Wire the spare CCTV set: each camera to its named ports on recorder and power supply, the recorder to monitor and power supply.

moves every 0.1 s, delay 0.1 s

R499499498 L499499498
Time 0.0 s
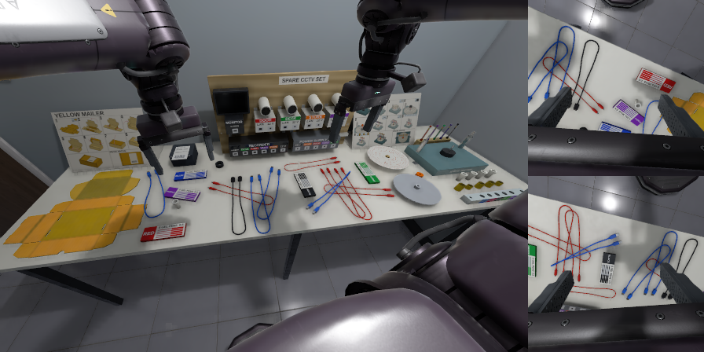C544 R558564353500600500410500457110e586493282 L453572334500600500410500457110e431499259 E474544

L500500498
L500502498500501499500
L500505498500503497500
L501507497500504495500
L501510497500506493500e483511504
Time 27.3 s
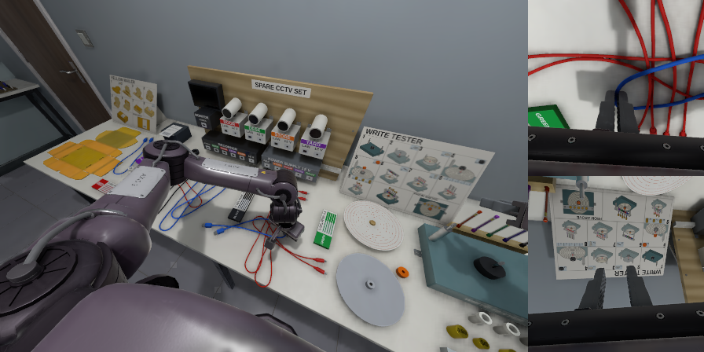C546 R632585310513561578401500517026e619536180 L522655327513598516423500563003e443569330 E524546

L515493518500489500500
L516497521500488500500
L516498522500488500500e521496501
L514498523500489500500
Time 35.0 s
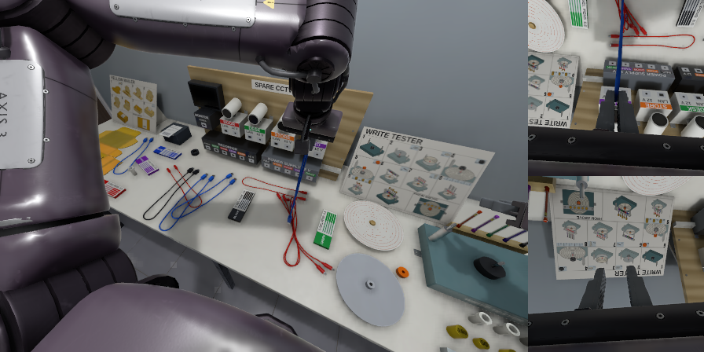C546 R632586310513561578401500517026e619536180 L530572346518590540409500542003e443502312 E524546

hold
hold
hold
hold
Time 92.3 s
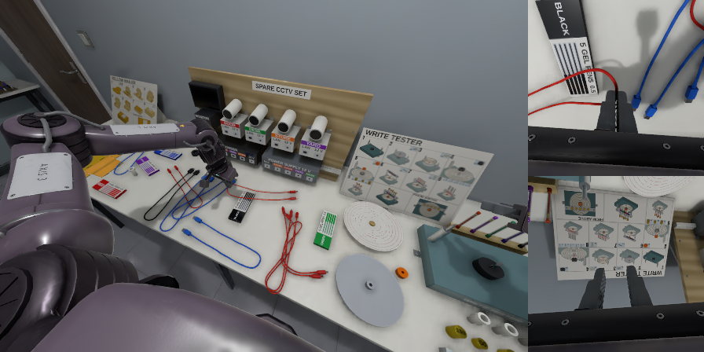C546 R633587309513562577401500517026e621546180 L462645370510598519411500546002e401548314 E524546

L480518458500488500500
L481522460500489500500
L485526467500492500500
L489528476500494499500
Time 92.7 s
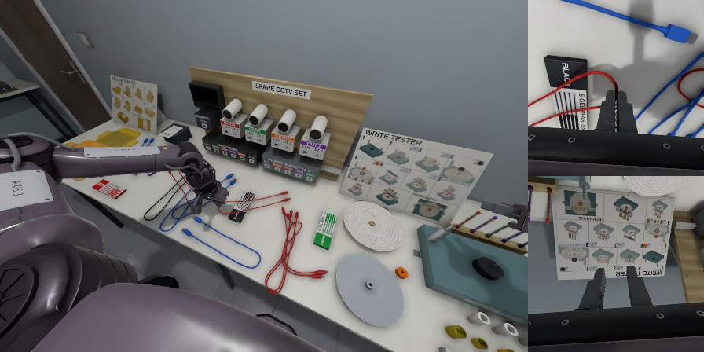C546 R633587309513562578401500517026e621546180 L454655353506598520405500531002e392553305 E524546

L493523486500496500500
L497516494500498500519
L499508498
hold
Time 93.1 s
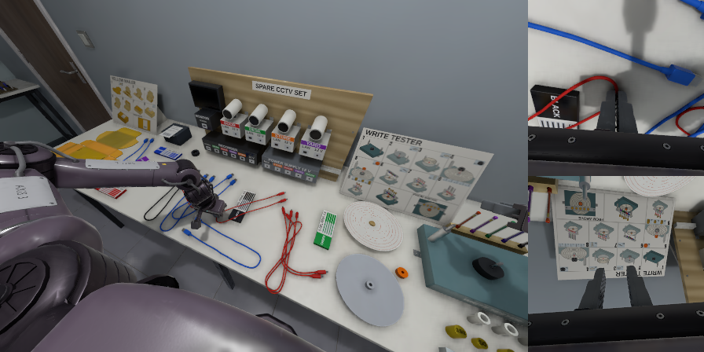C546 R633587309513562577401500517026e621547180 L452662349506598520404500527002e392554305 E524546

hold
hold
hold
hold
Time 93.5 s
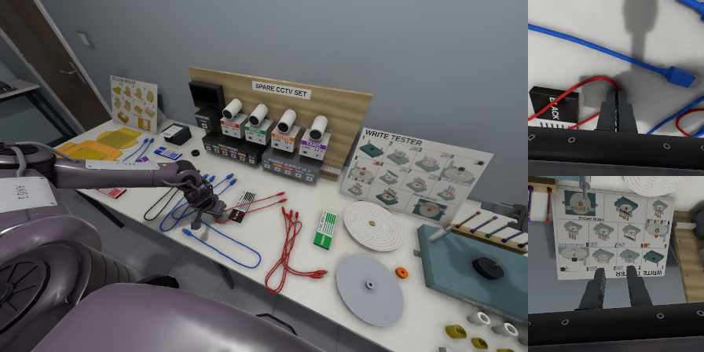C546 R633587309513562578401500517026e621546180 L452663349506598520404500527006e392554305 E524546

hold
L500500499
hold
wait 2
L500498500
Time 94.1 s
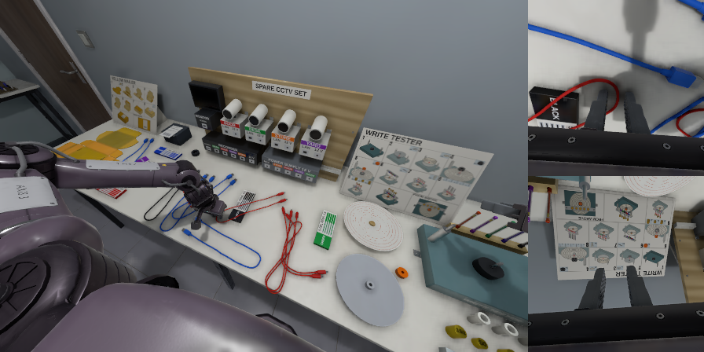C546 R633587309513562578401500517026e621547180 L452663349506598520404500527021e392554305 E524546

L500492501
L501485502
L502479502
L503475503
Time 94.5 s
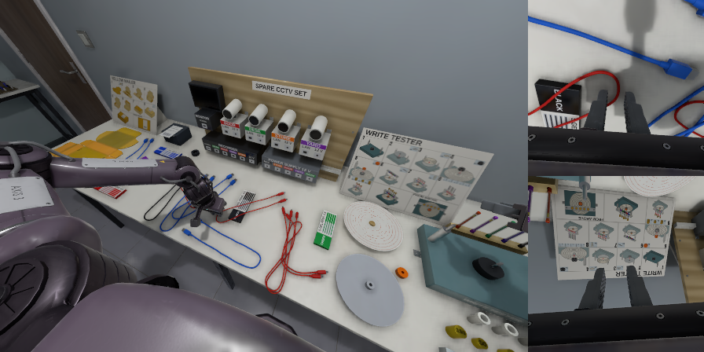C546 R633587309513562578401500517026e621546180 L452657350506598520404500527021e391554304 E524546

L503477503
L501484502
L500492501
hold
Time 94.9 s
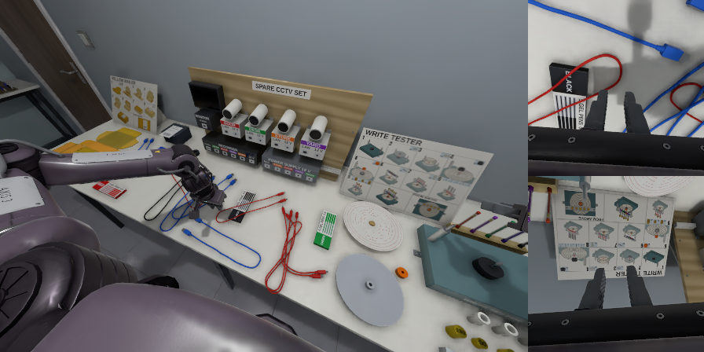C546 R633587309513562578401500517026e621547180 L453650352506598520404500527021e390553303 E524546

hold
hold
hold
L505495502501503500500
L511491505503506499500
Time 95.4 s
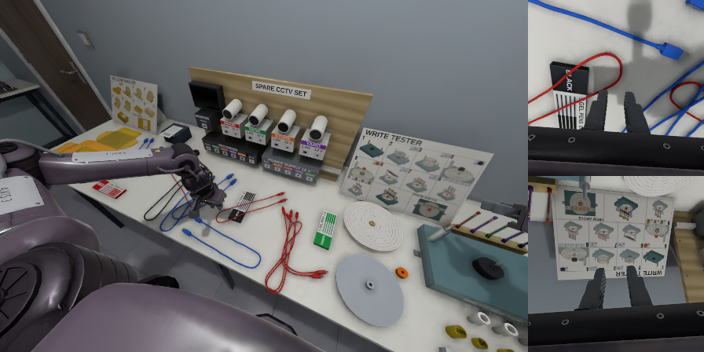C546 R633587309513562578401500517026e621547180 L454649352506598521404500529021e391552303 E524546

L519486508505509498500
L527482511507513497500
L533482513508515497500
L535485515508516496500
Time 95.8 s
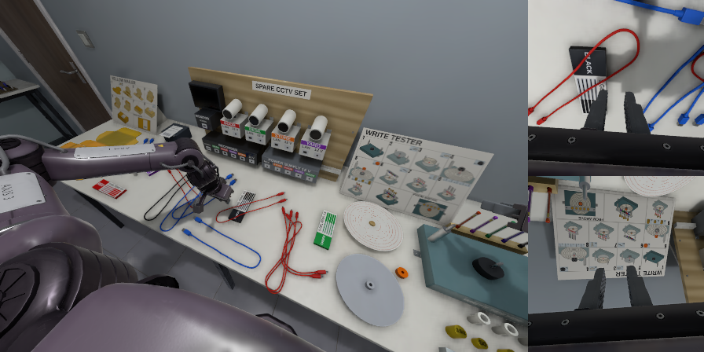C546 R633587309513562578401500517026e621547180 L464643356513595527410500543021e392552305 E524546

L537490515508516495500
L539494516507516495500
L540497516507516494500
L540499516507516494500e518499517
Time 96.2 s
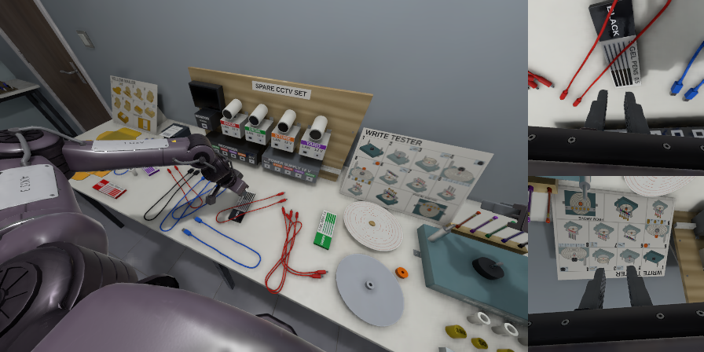C546 R633587309513562577401500517026e621546180 L483639364530590533425500567021e399551312 E524546

L540502515506516494500e520500517
L540504515506516493500e521502517
L539511514505516493500e522507517
L537516513505516492500e525512516
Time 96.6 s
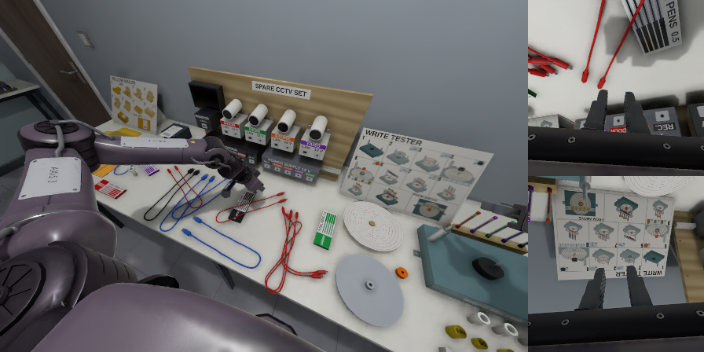C546 R633587309513562577401500517026e620546180 L499641370544584532442500581021e405551318 E524546

L534519511504515492500
L529520510504514494500
L521516507503510495500
L512511504501506496500
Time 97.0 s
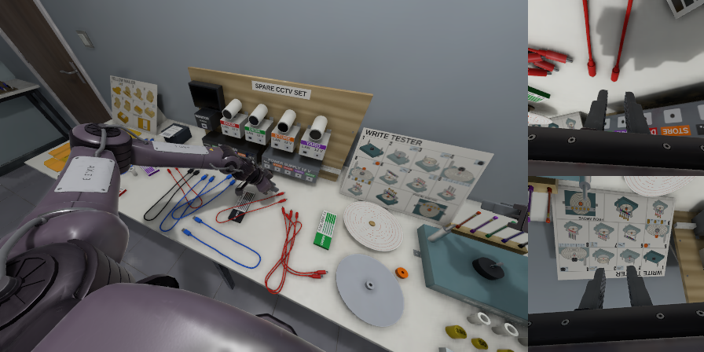C546 R633587309513562577401500517026e620546179 L515650376559577524462500593021e418558325 E524546

L505505502501503498500
hold
L498499499500500500500
hold
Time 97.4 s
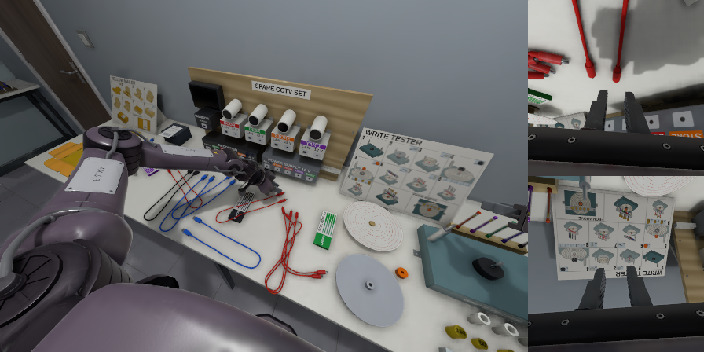C546 R633587309513562578401500517026e620546179 L517652376561576523465500594021e419559325 E524546

L499500500
L502506501499499501500
L505512501499498502500
L506514502
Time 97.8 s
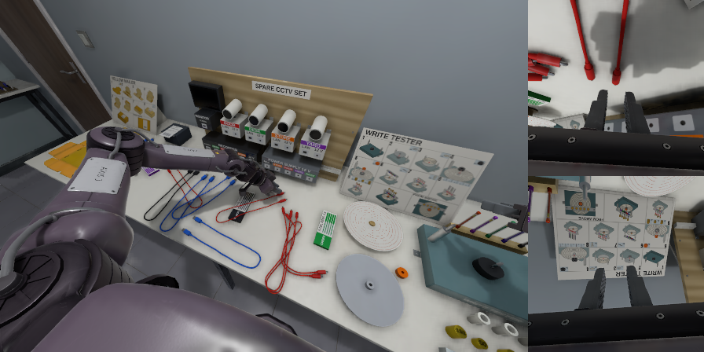C546 R633587309513562578401500517026e620546180 L517654377560577523464500593021e420560326 E524546

L504515501500499501500
L502513500
L500511500
L500506499
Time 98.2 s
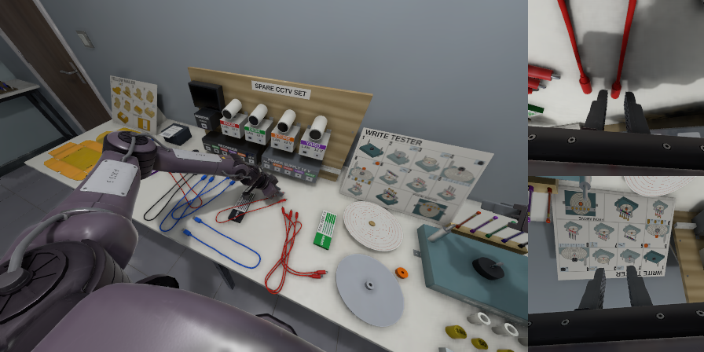C546 R633587309513562578401500517026e620546179 L519661377559578523463500593021e425564327 E524546

hold
hold
L499499499500500500479
hold
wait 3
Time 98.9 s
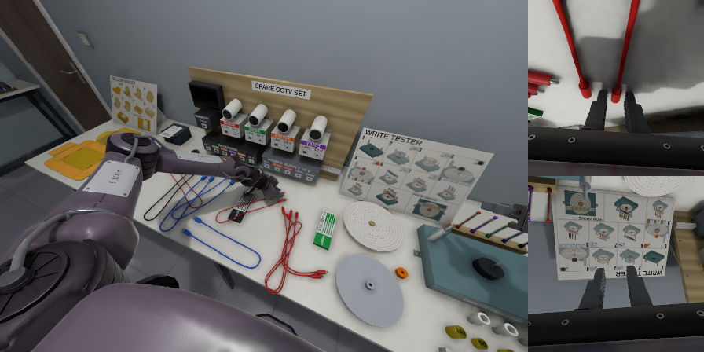C546 R633587309513562578401500517026e620546180 L520661377559578523463500593020e426564327 E524546

hold
L499498500
L498491501500499500500e502494502
L496483502500498500500
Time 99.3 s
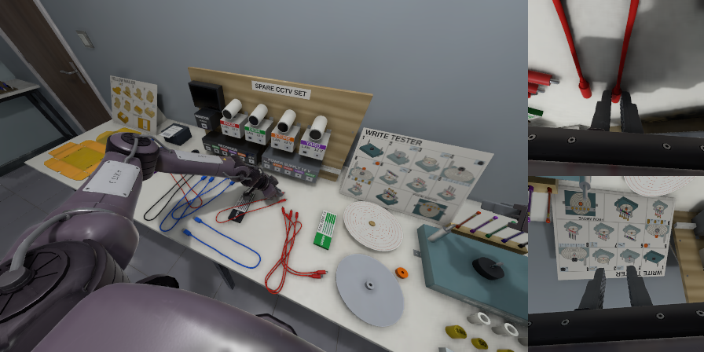C546 R633587309513562578401500517026e620546179 L519661377559578523463500593011e425563327 E524546

L488474509500495500500
L478470517500490500500
L468472524500486500500
L461477526500484500500e483490493
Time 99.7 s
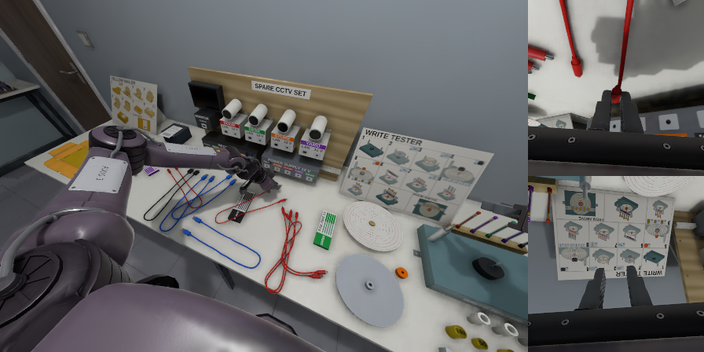C546 R633587309513562578401500516026e620546180 L513649383555578530452500588011e418558325 E524546

L457479523500483499500e478492489
L453482517501482499500e475493486
L453484511501483499500
L456487510501484500500
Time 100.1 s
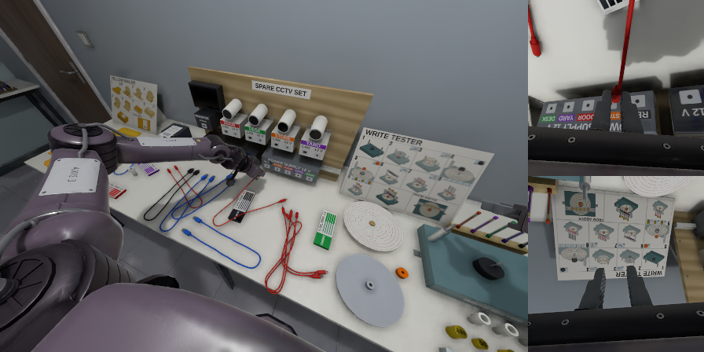C546 R633587309513562577401500516026e620546179 L493641393546577544431500572011e406554318 E524546

L467497515500485500500
L480507522500486500500
L491516529500486500500
L498519532500486500500
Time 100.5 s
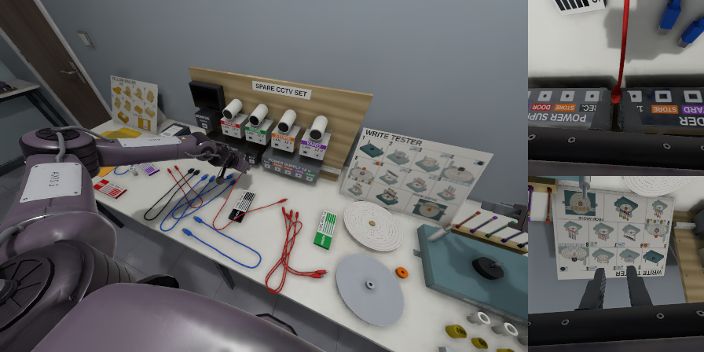C546 R634587309513562578401500517026e621547180 L481641402535577554416500554011e407556319 E524546

L501516525500489500500
L500510516501493500500e521505512
L499504506501497500500
hold
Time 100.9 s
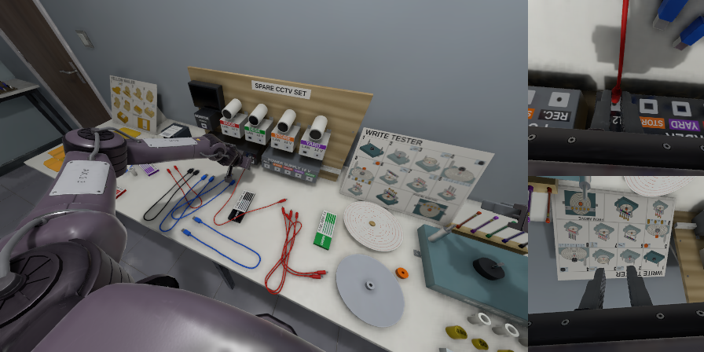C546 R633587309513562577401500517026e620546179 L481648411527577558409500542011e414558322 E524546

hold
L500500499
L501500500
L502500501
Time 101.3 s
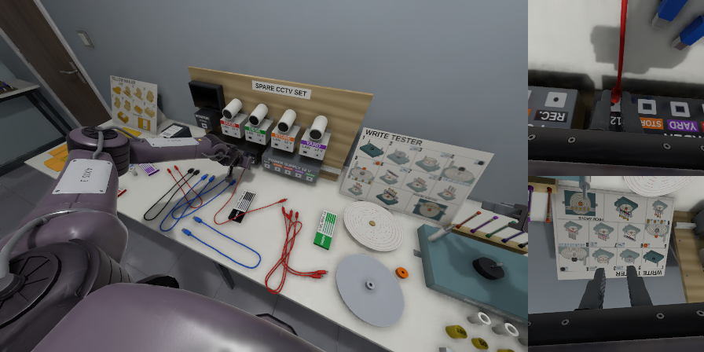C546 R633587309513562578401500517026e621546180 L481648411527577558409500542011e415558323 E524546

L503500501
L503499503
L502499505500499500500
L503499506
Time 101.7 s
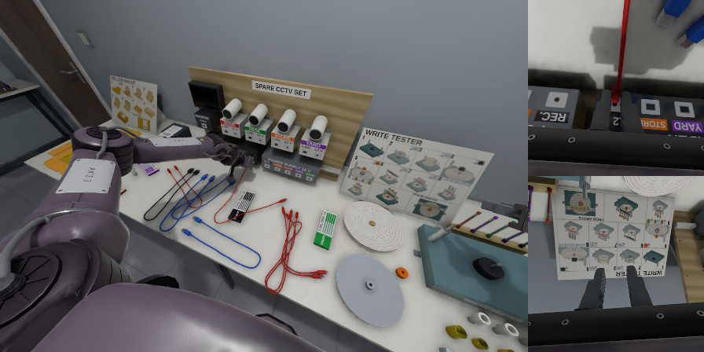C546 R633587309513562578401500517026e620546180 L482648413527577558409500542011e417559324 E524546

L503499507
L503497508501500500500
L504497510502500499500
L504496510503500498500
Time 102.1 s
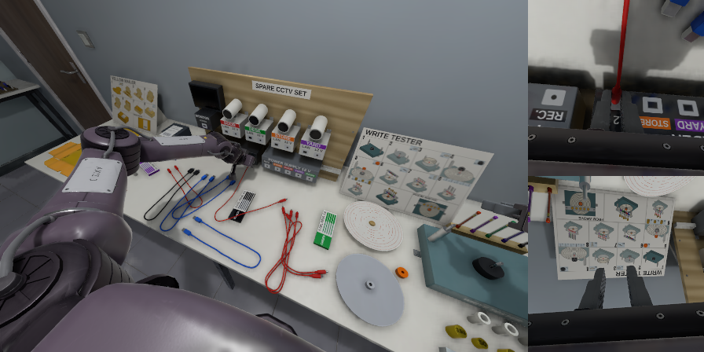C546 R633587309513562578401500517026e621546180 L483648415526577558409500541011e420559326 E524546

L504495511504500498500
L504494513
L505494514504499498500
hold
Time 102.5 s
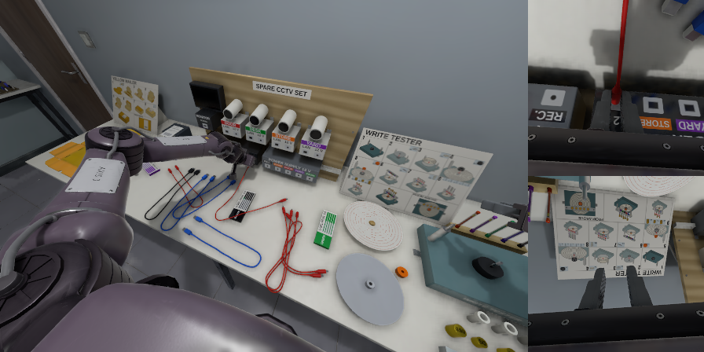C546 R634587310513562578401500517026e621547182 L484649417527577557409500542011e421560327 E524546

L505494514
hold
hold
hold
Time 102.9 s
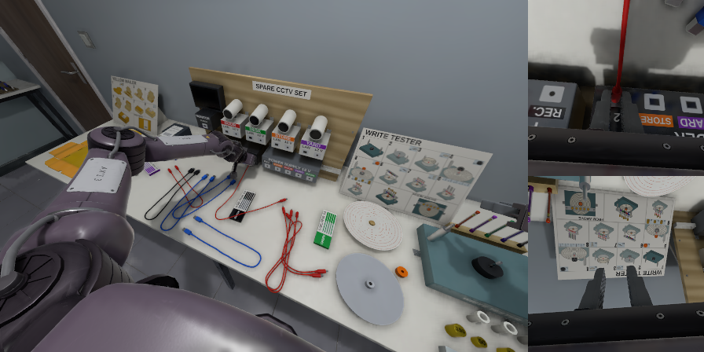C546 R634587310513562578401500517026e621547181 L484648418527577558409500541011e421560327 E524546

hold
hold
L501498504502500499500
L500499500500500500514
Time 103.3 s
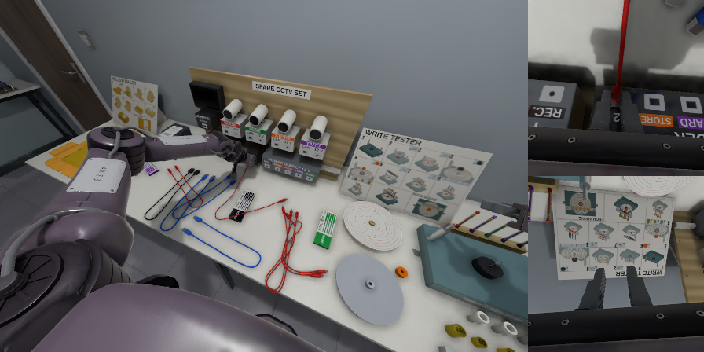C546 R634587310513562578401500517026e621547181 L484648418527577558409500541011e421560327 E524546

L500499499
hold
hold
hold
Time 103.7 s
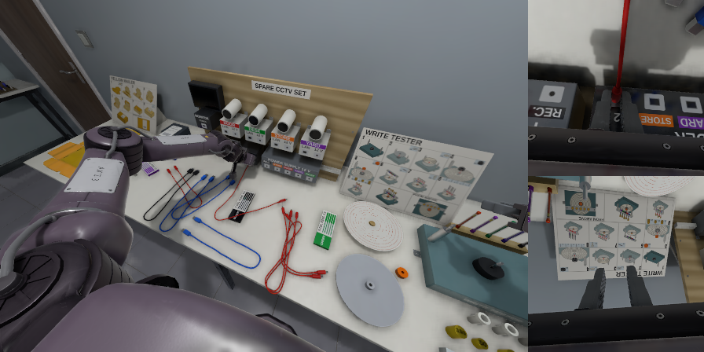C546 R633587309513562577401500517026e621546180 L484648416527577558409500541023e420560326 E524546

L499499499
L498498498
L498492496500501500500
L498485493
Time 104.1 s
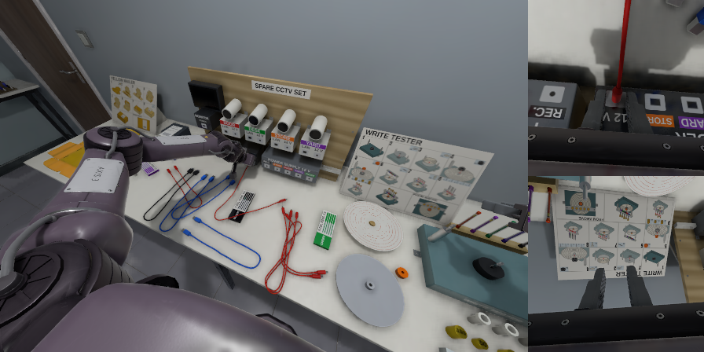C546 R633587309513562578401500517026e620546179 L484648416527577558409500542025e419559325 E524546

L498480484500504499500
L500478475500508499500e479486490
L508480466501512500500
L517486458501515500496
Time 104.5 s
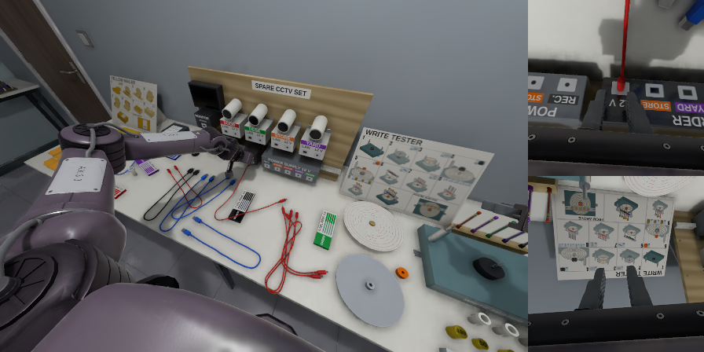C546 R633587309513562578401500516026e620546179 L484639408532576556413500550025e410554320 E524546

L525494457500517500500
L531501460500517500500
L535507462500517499500
L536510463500517499500e509503506
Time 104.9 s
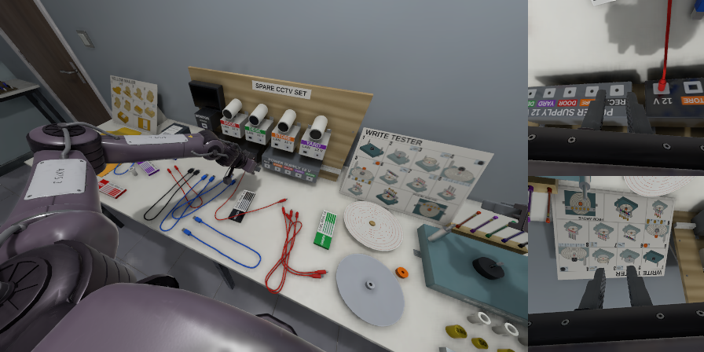C546 R633587309513562578401500517026e621546180 L496637390545576546428500570021e407554319 E524546

L535514464500517500500e514503509
L533518466500517500500e516505510
L528522469500516500500e517507510
L523521474500514500500
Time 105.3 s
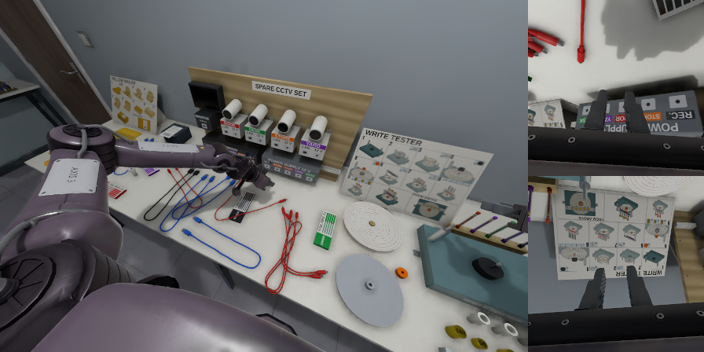C546 R633587309513562578401500517026e620546180 L510644376555576535447500585021e411556321 E524546

L516517481500510499500
L509512488500507499500
L503506494
L500501498
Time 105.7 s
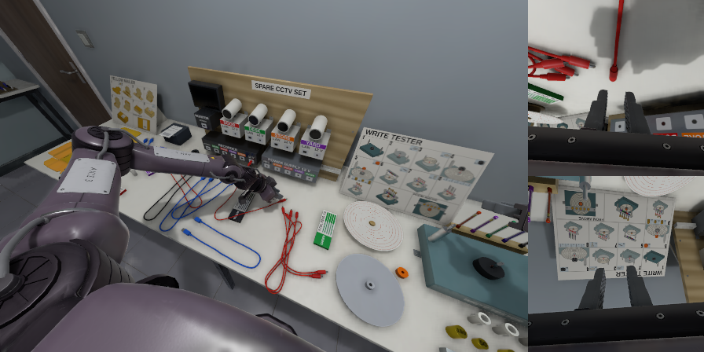C546 R633587309513562578401500517026e620546180 L518651367560576525461500592021e416559324 E524546

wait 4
L499499500
hold
hold
L503506501
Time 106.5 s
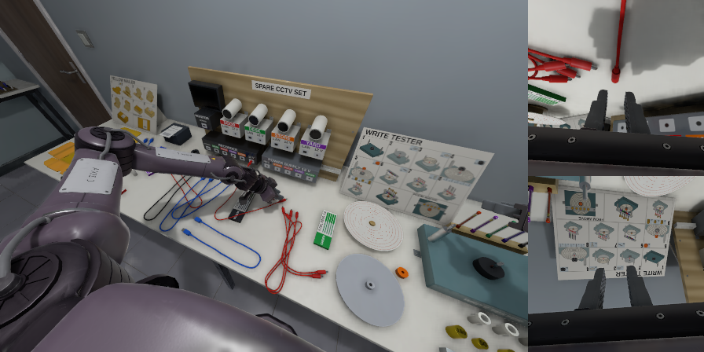C546 R633587309513562578401500517026e620546180 L518652367561576525462500592021e416559324 E524546

L507512502500500501500
L508515502
L506515502
L503514501
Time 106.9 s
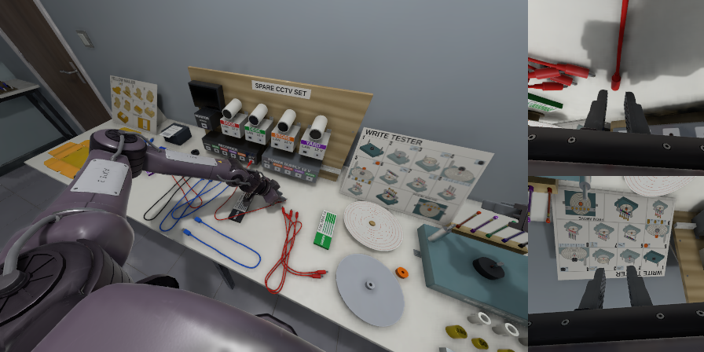C546 R633587309513562577401500517026e620546180 L521658368560576525462500592021e421562326 E524546

L501511500500500500500
L500506499
hold
hold
